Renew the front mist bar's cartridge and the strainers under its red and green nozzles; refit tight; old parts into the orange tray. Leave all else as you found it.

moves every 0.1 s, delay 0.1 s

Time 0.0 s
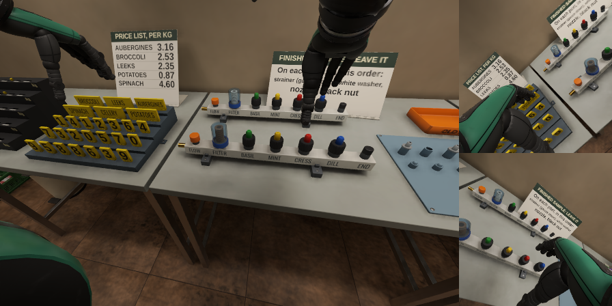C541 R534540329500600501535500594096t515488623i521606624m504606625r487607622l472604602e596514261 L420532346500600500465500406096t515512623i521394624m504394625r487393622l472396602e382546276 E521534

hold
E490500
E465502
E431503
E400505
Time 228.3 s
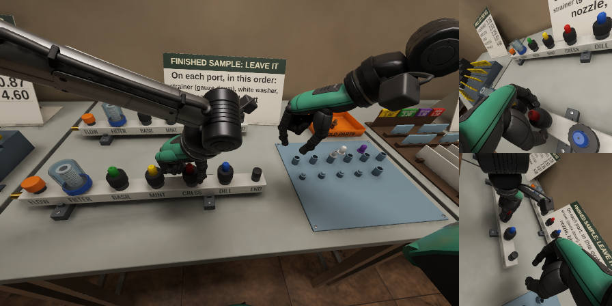C543 R537559322500600500419500559013t515527624i515566626m507543574r490540566l478539559e625524260 L481581317501600501586500450044t515483624i523424625m506423625r490460566l479461560e434497269 E481536

L500502500499447500500e505559524
L498501500499449500500
L499501499499466500500
L501500499499486500500
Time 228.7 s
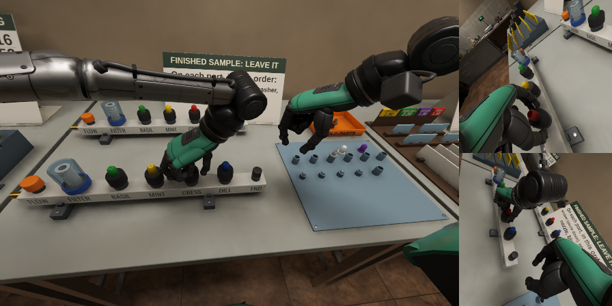C543 R537559322500600500419500559013t515527624i515566626m507543574r490540566l478539559e625523259 L482580317500600501597500524044t515483624i523424625m506423625r490460566l479461560e438516278 E481536

hold
hold
hold
L499500500500501500500t500498500i500502500m500502500
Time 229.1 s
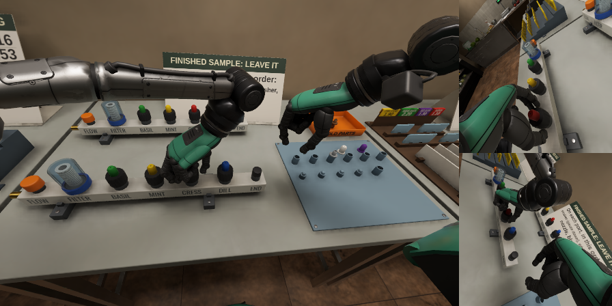C543 R537559322500600500419500559013t515527624i515566626m507543574r490540566l478539559e624524260 L482580317500600500593500536044t515483624i523424625m506423625r490460566l479461560e439518279 E481536

L500500500500503500500t500493500i500507500m500508500
L500500499500508500500t500495500i500505500m500505500
L500500499500514500500t501489498i500505499m500505498r500500499l500500499
L500499500500522500500t502474493i499511498m500511496r500500497l500500498
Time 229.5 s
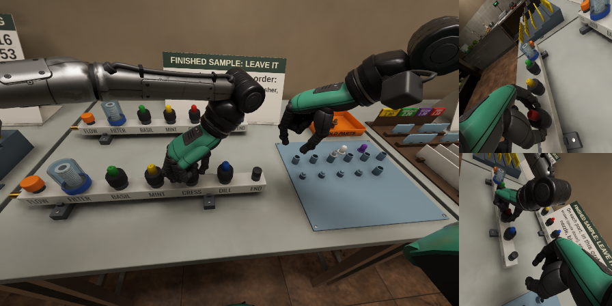C543 R537559322500600500419500559013t515527624i515566626m507543574r490540566l478539559e624524259 L482580317500600500595500531035t515479624i523429625m506429625r490460566l479461560e439517278 E481536

L500499500500530499500t502468489i499514496m500513495l501500497
L499499499501540499500t502468489i498515496m500513495r500500497e487473489
L499499499500548500500t502470490i498516496m500514496r500500497l501499497
L499499499500552500500t503468488i498517495m499515495r500500497
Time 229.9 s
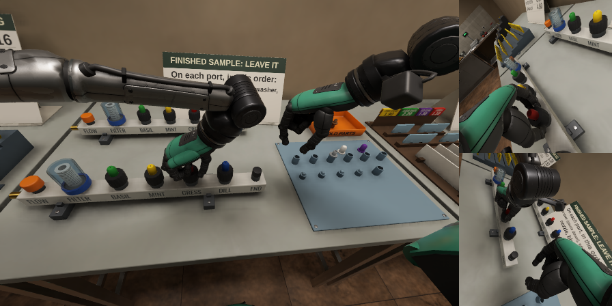C543 R537559322500600500419500559013t515527624i515566626m507543574r490540566l478539559e625524259 L482581317500600500599500487030t516475624i524430625m506431624r490460563l479461557e434511276 E481536

L500500499500553500500t503464485i498520494m499517493r500500497l500500498
L500500499500553499500t503460482i497522493m499519492r500500497l500500498
L501500499500553499500t504459481i497523492m500520491l500500498e456498478
L501500498500553499500r500499497l500499498
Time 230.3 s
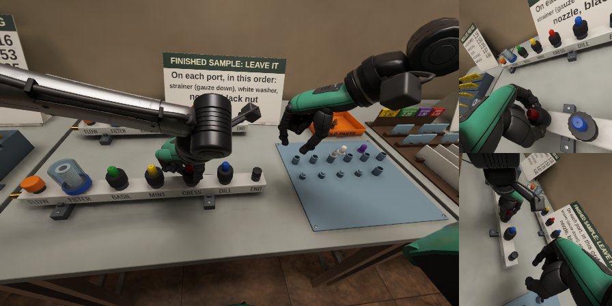C543 R537559322500600500419500559013t515527624i515566626m507543574r490540566l478539559e625524259 L482581317500600500561500421029t516474624i524430625m505431624r490460560l479461554e420507269 E481536

L501500498500553499500m500521491l500499498e458507474
L502500497500553499500t504461482m500521491
L503499497500552499500t504463484i496522493m500520492r499499499l500499499
L503499497500547499500t505465485i496521493m500520492e477512483
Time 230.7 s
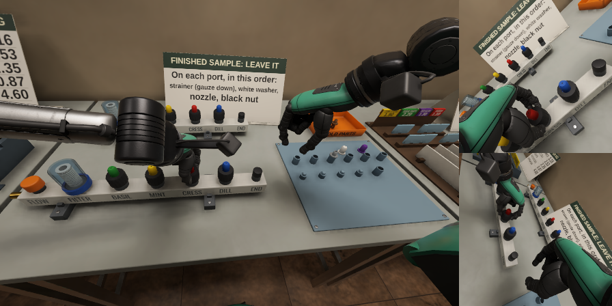C543 R537559322500600500419500559013t515527624i515566626m507543574r490540566l478539559e625524259 L481581317499600500487500401028t515473624i525430625m506430625r490459557l479460552e403509258 E481536

L502499498500542498500t507466486i497520494m499519492r500499499l500499499
L502499498500539498500t507468488i498519495m499518493r500498499
L502499498500539499500e494519501
L502499498499539499500t507469488i497518494
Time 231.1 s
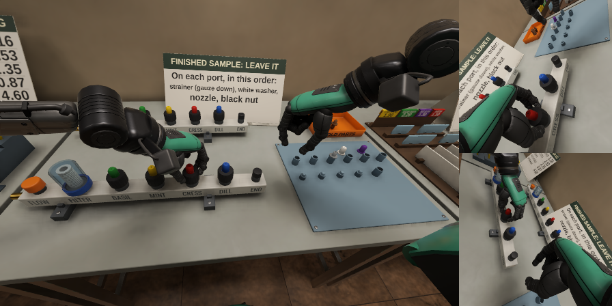C543 R537559322500600500419500559013t515527624i515566626m507543574r490540566l478539559e625524259 L481581318499600501430500429029t513474624i524430625m505430625r490458556l478458551e395516253 E481536

L502499498499542500500t507470489i497517495m500516494
L502500498499546500500t507471489i497516495e512528519
L502500497499545499500m501515494
L502499497499537499500
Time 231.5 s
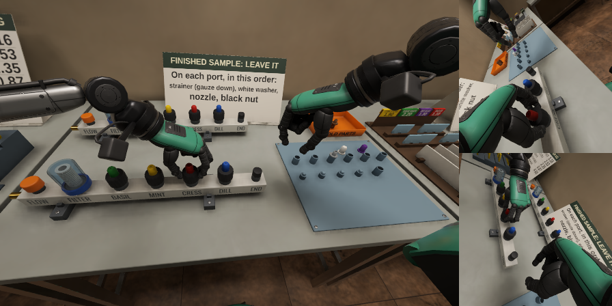C543 R537559322500600500419500559013t515527624i515566626m507543574r490540566l478539559e625524259 L481581318499600501401499484029t515475624i523431625m505431625r490457556l478458551e397526258 E481536

L502499497499531500500t505468488i498517495e519511518
L502500496498529500500t505463485i498519494m500517493
L501500496498528500500t505462484i498520494e522504517
L501499497499528500500e523501516
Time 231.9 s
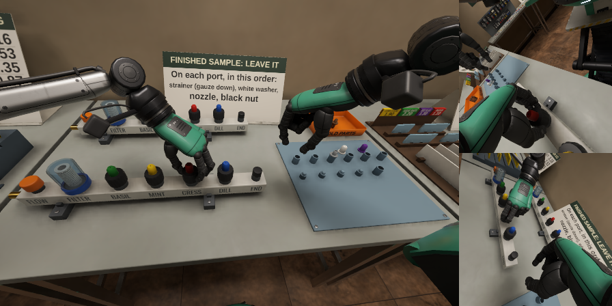C544 R537559322500600500419500559013t515527624i515566626m507543574r490540566l478539559e625523259 L482581317500600501406500533029t515475624i523431625m506431624r490457556l478458551e405531265 E481536

L501499496499528501500
L501500496499529501500
L501500497499529501500t505464485i497518494
L500500497499528500500t505466486i498517494m500515494e526499513
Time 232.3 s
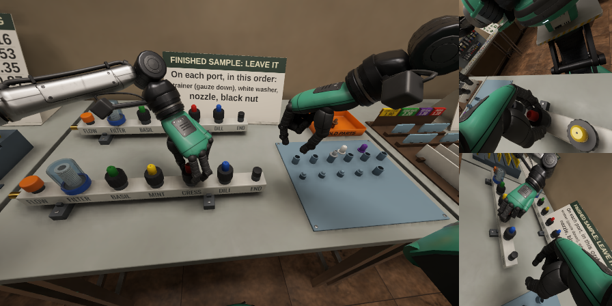C544 R537559322500600500419500559013t515527624i515566626m507543574r490540566l478539559e625523259 L482581317500600502427499569029t516476624i524431625m506432624r490457556l478458551e414532272 E481536

L500500497498522500500t503467488i498516495m500513495
L499500496498512501500
L499500496499505501500t499466487i498517495
Lt498465487m500513495
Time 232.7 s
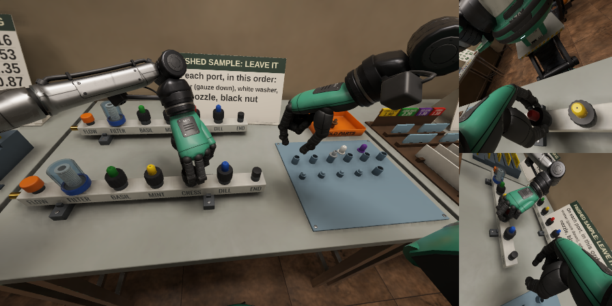C543 R537559322500600500419500559013t515527624i515566626m507543574r490540566l478539559e624524259 L482581317500600501452499588029t520476624i523431625m506433624r490457556l478458551e422532275 E481536

Lt498464486
hold
Lt498464486
L498500497498502500500t497464486
L498500497498504500500
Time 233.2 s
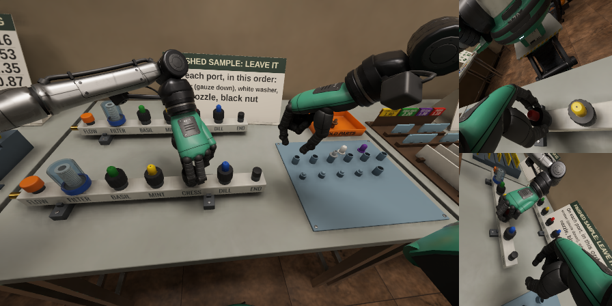C543 R537559322500600500419500559013t515527624i515566626m507543574r490540566l478539559e624524259 L482581317500600502452499588029t520476624i523431625m506433624r490457556l478458551e422532276 E481536

L499500497499509500500t497465487
L499500497499514501500t497466487i499516495m500513495
L499500497499516501500t496467488m500512495
L499500497499517501500
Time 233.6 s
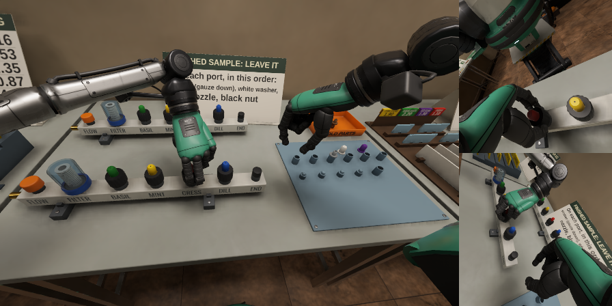C543 R537559322500600500419500559013t515527624i515566626m507543574r490540566l478539559e624524259 L482581318500600501463499593029t519476624i523431625m506433624r490457556l478458551e425532277 E481536

L498500497499514500500t495466487
L499500497499509500500t495465486i498517495m501513495
Lt494464486
Lt494462484i499518494m500514494
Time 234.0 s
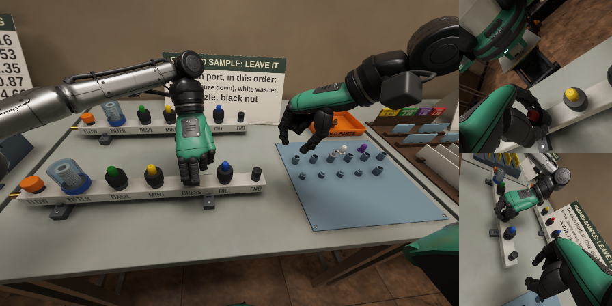C543 R537559322500600500419500559013t515527624i515566626m507543574r490540566l478539559e624524259 L482581317501600501480499598029t520476624i523431625m505433624r490457556l478458551e429532278 E481536

hold
Lt494462484
hold
L498499497499503501500
L499499497499505501500t493462484e504498501
L499500498499510501500e508492501
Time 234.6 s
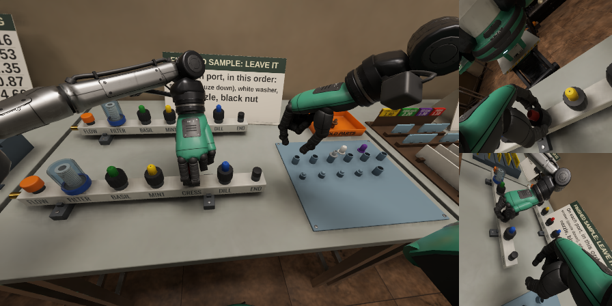C543 R537559322500600500419500559013t515527624i515566626m507543574r490540566l478539559e624524259 L482581317500600501482499598029t520476624i523431625m505433624r490457556l478458551e429532278 E481536

L498500498499516500500e512488502
L498499498499515500500t495464485m501512495
L497499498499509501500t495465486i498518495
L497500498499504501500
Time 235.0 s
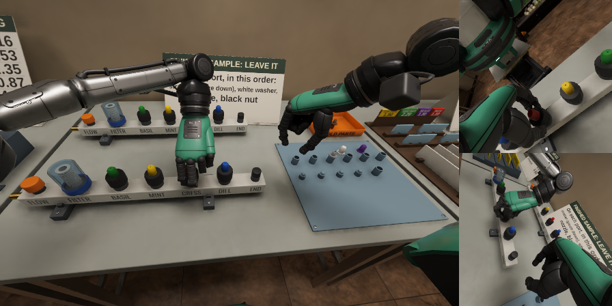C543 R537559322500600500419500559013t515527624i515566626m507543574r490540566l478539559e624524260 L482581318501600501499499600028t516476624i523430625m505434624r490457556l478458551e433529279 E481536

Lt494466487m501510496
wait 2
Lt496483495i500509498m501505498
Lt500499500i500500501m500501500
Lt500501500i500499500m500499500
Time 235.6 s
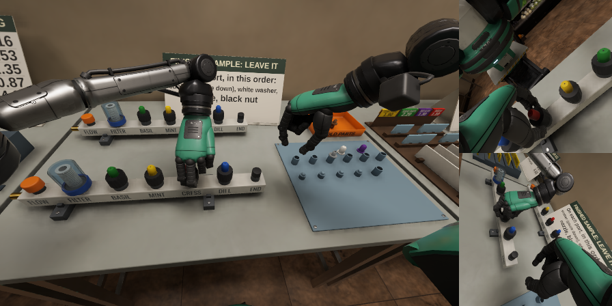C543 R537559322500600500419500559013t515527624i515566626m507543574r490540566l478539559e624524260 L482581317500600501502499600029t516476624i523430625m505434624r490457556l478458551e433529279 E481536

Lt500501500i500498500m500498500
Lt500501500i500498500m500498500
Lt500501500i500497500m500498500
Lt500506500i500494500m500492501r500502504l500501503
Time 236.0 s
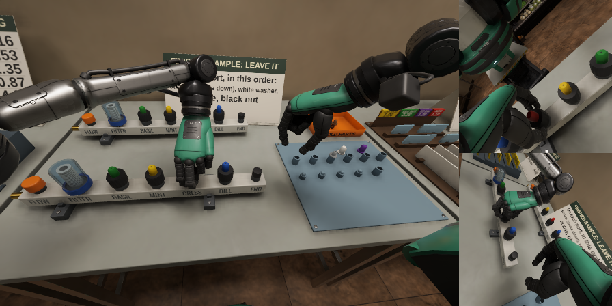C543 R537559322500600500419500559013t515527624i515566626m507543574r490540566l478539559e625524260 L482581317500600501502499600035t516480624i523428626m505431624r490457556l478458551e433529279 E481536

L500499499i500495500m501492501r500501504
Lt499503500i501498500m501494501r500502507l501502506
Lt499500500l500501503
Lt499498500r500500503
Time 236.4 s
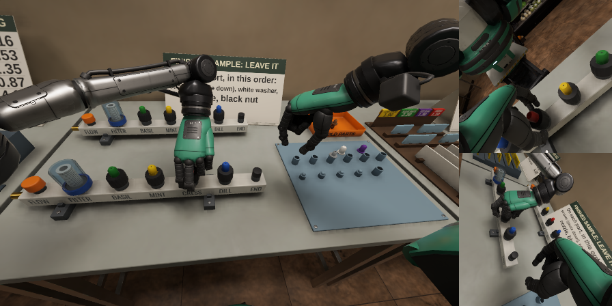C543 R537559322500600500419500559013t515527624i515566626m507543574r490540566l478539559e625524260 L482581317500600500502500600046t516484624i523423625m506424625r490459562l478460555e433529279 E481536

Lr500500502l500500502
Lr500500502
hold
Lr500500502l501500502
hold
L500495500
L500487500
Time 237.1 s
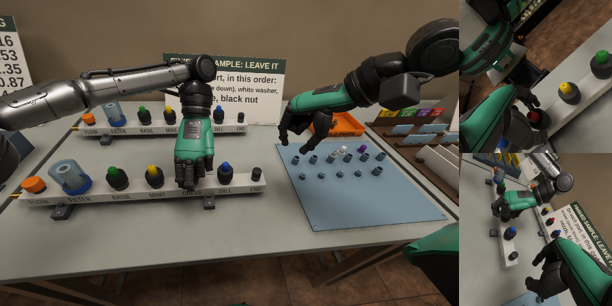C543 R537559322500600500419500559013t515527624i515566626m507543574r490540566l478539559e625524260 L482581317500600500502500600044t515483624i524424625m506423625r490459566l479461559e433529279 E481536

L500477500e501486499
L499469500e502476497
L494468499e500471495
L487473499e495474493
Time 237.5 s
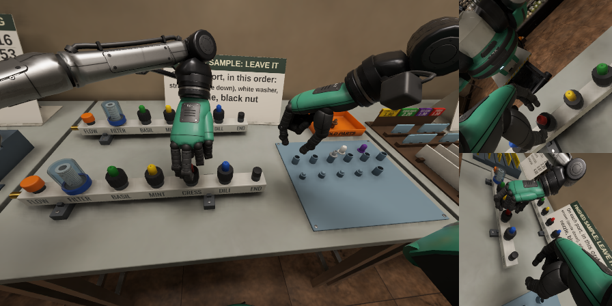C543 R537559322500600500419500559013t515527624i515566626m507543574r490540566l478539559e625524260 L481570317500600500503500600044t515483624i524424625m506423625r490459566l479460559e434523278 E481536

L476483498500499500500e485482492
L465493497e475488490
Re500501500 L455498497499498500500e468492489
L450500497499497500500e467494486
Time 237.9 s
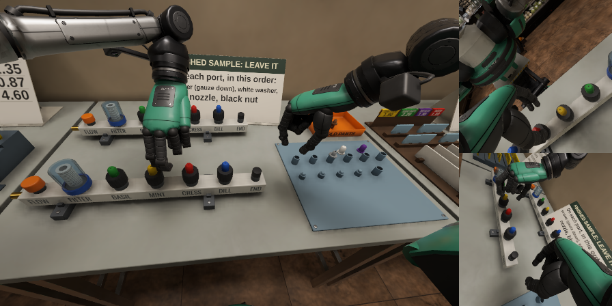C543 R537559322500600500419500559013t515527624i515566626m507543574r490540566l478539559e624523260 L469564316500600501502499600044t515483624i524424625m506423625r490459566l479460559e428514275 E481536

L449499496e470492484
L451501495500498500500e473493484
L458503496e477496485
L468510498e484502491
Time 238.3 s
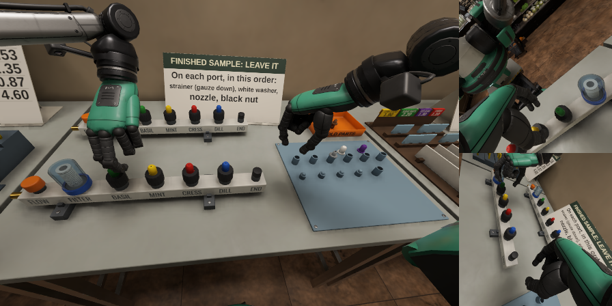C543 R537559322500600500419500559013t515527624i515566626m507543574r490540566l478539559e625524260 L448565315500600501498499600044t515483624i524424625m506423625r490459566l479460559e414511268 E481536

L479516499499499501500e491505496
L490517500
L497513500
L500506499
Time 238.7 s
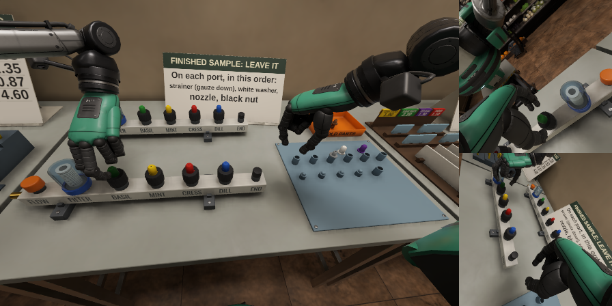C543 R537559322500600500419500559013t515527624i515566626m507543574r490540566l478539559e625523259 L440571314500600500497500600044t515483624i524424625m506423625r490459566l479460559e409513265 E481536

L500501499
hold
hold
L502505498
L503510497
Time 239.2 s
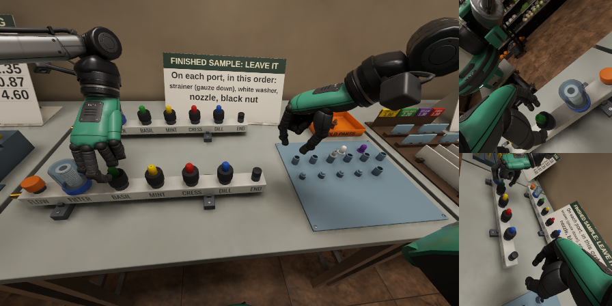C543 R537559322500600500419500559013t515527624i515566626m507543574r490540566l478539559e625523260 L440572314500600500497500600044t515483624i524424625m506423625r490459566l479460559e409514265 E481536

L502513498
L500513499
L500512499
L500509500
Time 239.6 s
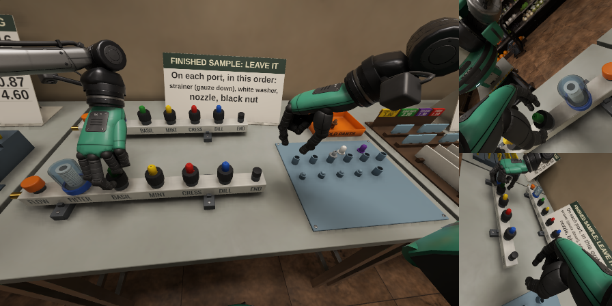C543 R537559322500600500419500559013t515527624i515566626m507543574r490540566l478539559e624523260 L441577313500600500497500600044t515483624i524424625m506423625r490459566l479460559e408516266 E481536

L500505500
hold
hold
hold
L500500500501499500500t500494500i500506500m500506500
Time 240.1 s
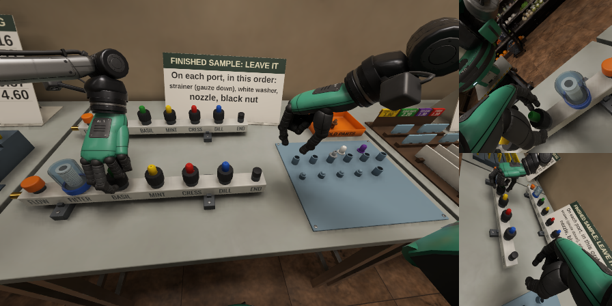C543 R537559322500600500419500559013t515527624i515566626m507543574r490540566l478539559e624523260 L441580313500600500497500600044t515483624i524424625m506423625r490459566l479460559e408517266 E481536

L500500500501496500500t500489500i500511500m500511500
L500499500500492499500t501489498i499505499m500505498r500500499e498498498
L500500499499487499500t502475493i499511497m500510496r500500497l500500498
L500500499500479500500t505460483i498518494m500516492
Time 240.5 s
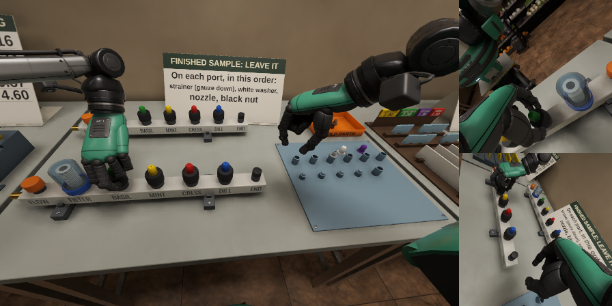C543 R537559322500600500419500559013t515527624i515566626m507543574r490540566l478539559e624524260 L441580313500600500488500599032t514477624i524430625m506430625r490459566l479460559e408517265 E481536

L500499499500470500500t506457480i498520493m500519492r500500497l501500497e486500489
L500499498500459500500t507457480i497522493m499520492r500500497
L500499498500451500500r500500497l501500498
L500499498500447499500r500500497l500500498
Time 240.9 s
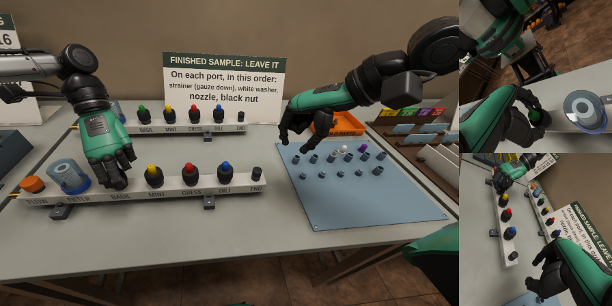C543 R537559322500600500419500559013t515527624i515566626m507543574r490540566l478539559e624523259 L441579313499600501442499581029t513475624i525431625m506431624r490459562l479460556e402517261 E481536

L500499498500447499500t508459481m500519493r500500497l500500498
L501499498500447499500t508462484i497519494m500517494l500500498
Re500499500 L501499498500447499500t507465486i497518495m500516494r500499497l500499498e474496458
L501499498500447499500t507467488i497516496m500515495l500499498
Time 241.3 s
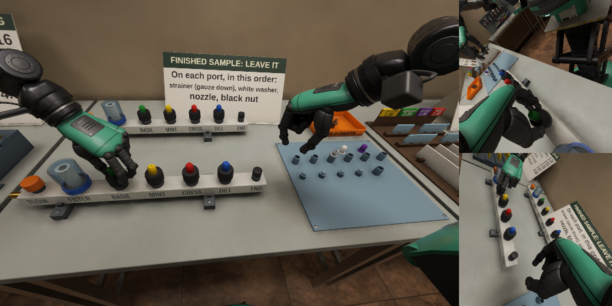C543 R537559322500600500419500559013t515527624i515566626m507543574r490540566l478539559e625523259 L441579313499600500401499517029t514475624i524431625m506431624r490460559l479460553e389518246 E481536

L502499498500447499500t506469489i497515496m500513496
L502498498500450498500t506471490m500512496r499499499l500499499
L503498498500454498500t505473491i498514496m500511496r499499499l500499499
L504498498500459499500t505474492i499513496
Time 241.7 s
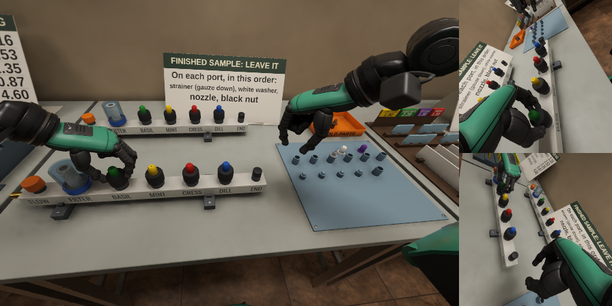C543 R537559322500600500419500559013t515527624i515566626m507543574r490540566l478539559e625523259 L440580313500600500417500445029t514475624i523431625m506431625r490458557l478459552e382515230 E481536

L504498498500463499500t505473491i499514496r500499499
L504498498500466499500t506470490i498515496m500513496e508477494
L504499497499466500500t507468489m499514495e504490499
L505499497499464500500t508465486i498517495m499516494e500504505
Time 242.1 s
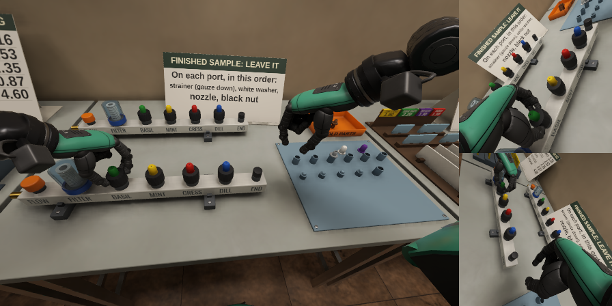C543 R537559322500600500419500559013t515527624i515566626m507543574r490540566l478539559e625523259 L440579313500600500458500409030t513475624i524431625m506431625r490457556l478458551e384506224 E481536

L504499498499462500500i498518494e499509511
L504499498499458501500e502512522
L504500498499452501500t508466487
L503500499499448500500
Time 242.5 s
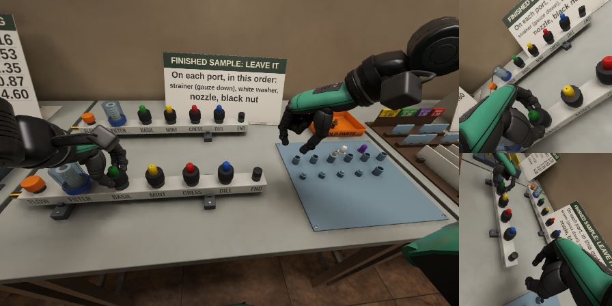C543 R537559322500600500419500559013t515527624i515566626m507543574r490540566l478539559e625523259 L441579313500600500517500401029t514474624i524430625m505431625r490457556l478458551e384509229 E481536

L503500499499447501500e529484544
L502500500499447501500
L502499500499447501500t506468487m500515494e534492541
L501499500499447501500e537492537
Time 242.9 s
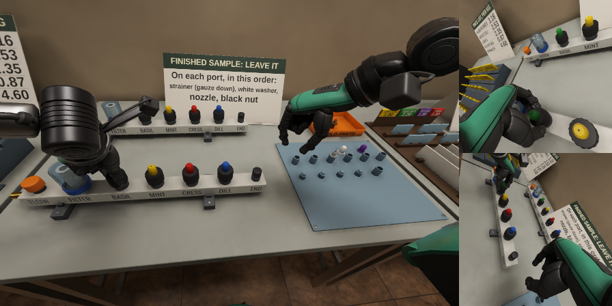C543 R537559322500600500419500559013t515527624i515566626m507543574r490540566l478539559e625523260 L441579313501600501581500442029t516475624i524430625m505431625r490457556l478458551e394505246 E481536

L501499501499446501500
L501499501500446501500t504466486e527503526
L500499501500447500500t504464485i497519494m500515494e528499521
L499499501499462500500t504462484i497521493m500516494
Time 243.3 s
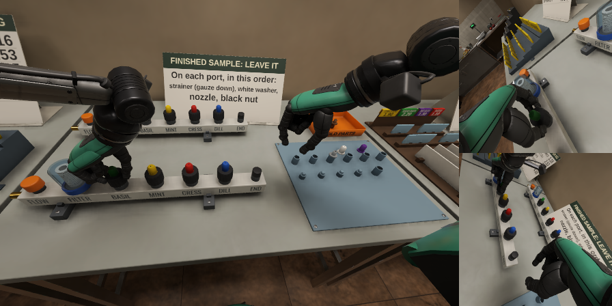C543 R537559322500600500419500559013t515527624i515566626m507543574r490540566l478539559e624523260 L441579313500600501597499526029t517475624i523430625m505432624r490457556l478458551e410504262 E481536

L499499500500483500500
L499499500500495500500t504463485i498520494e503498501
Lt504464486m501515495
Lt503465486i499519494m501514495
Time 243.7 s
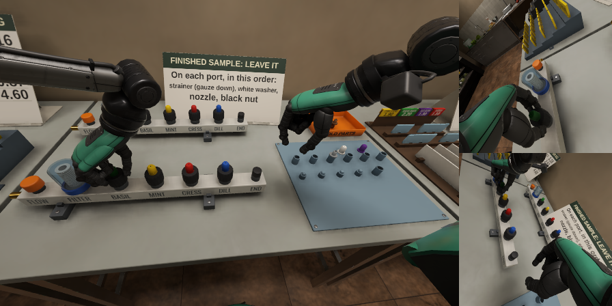C543 R537559322500600500419500559013t515527624i515566626m507543574r490540566l478539559e625523260 L441579313500600500591500541029t516475624i523430625m505432624r490457556l478458551e412504263 E481536

Lt503467487i499518495m501513495
Lt502470490i499516496m500512496
L499499500500501500500t501486496i498507498m500506498
L499499500500503500500t501500500i499500500m499500500
